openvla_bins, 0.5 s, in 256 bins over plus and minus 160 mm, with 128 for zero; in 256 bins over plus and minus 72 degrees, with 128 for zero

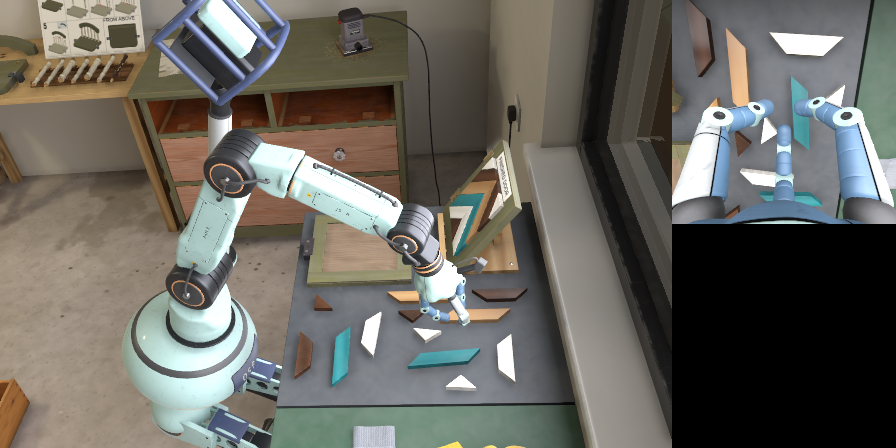R 245 183 1460, 43 69 59, -50 72 -48, 27, tips 0 -21 146, 19 11 145, -19 11 145. Base. Camera 1226, -11 -75 -65

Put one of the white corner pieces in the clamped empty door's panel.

129 163 116 108 71 104 58 128 128 128 128 128 128 128 128 128 128 128 128
